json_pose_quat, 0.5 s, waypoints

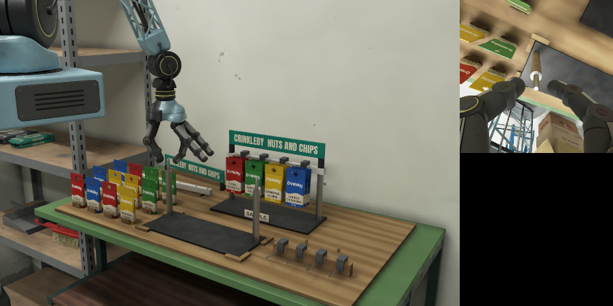R 553 306 213, 1 0 -100, 61 -79 0, 29, tips 0 -27 176, 30 125 157, 0 25 178, -30 123 159. Camera -186 -925 614, 60 75 -26, 78 -62 0
{"arm": {"position": [0.553, 0.306, 0.213], "rotation": [0.001, 0.946, 0.323, 0.003], "gripper": 0.029, "thumb": [0.000, -0.027, 0.176], "index": [0.030, 0.125, 0.157], "middle": [0.000, 0.025, 0.178], "ring": [-0.030, 0.123, 0.159]}}

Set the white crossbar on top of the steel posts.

{"arm": {"position": [0.553, 0.306, 0.233], "rotation": [0.002, 0.947, 0.323, 0.001], "index": [0.030, 0.124, 0.158], "ring": [-0.030, 0.125, 0.157]}}
